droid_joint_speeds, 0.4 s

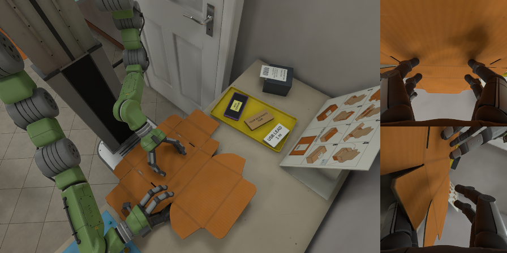R joints 18 20 30 30 120 -123 -82, 588 -112 861, 12 98 -18, -36 22 91, 47, tips 18 -33 147, 18 30 146, -18 30 147, -18 -34 147. L joints -43 -34 56 83 -9 -83 -21, 495 -11 835, 74 1 -67, -1 100 -1, 96, tips 18 56 147, 18 -56 146, -18 -55 147, -18 55 147. Torso joints 651. Base. Camera 754 -142 1578, -36 34 -87, 73 68 -4

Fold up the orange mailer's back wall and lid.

[0.01, -0.04, -0.02, 0.08, 0.03, -0.04, -0.25, 0.93, -0.001, 0.037, -0.012, 0.000, -0.055, -0.017, 0.000, -0.055, -0.017, 0.000, 0.052, -0.015, 0.00, 0.01, -0.02, -0.02, -0.01, 0.03, 0.00, 0.26, 0.000, 0.000, 0.000, 0.000, 0.003, 0.000, 0.000, 0.000, 0.000, 0.000, 0.000, 0.000, 0.000, 0.000, 0.000, 0.000]
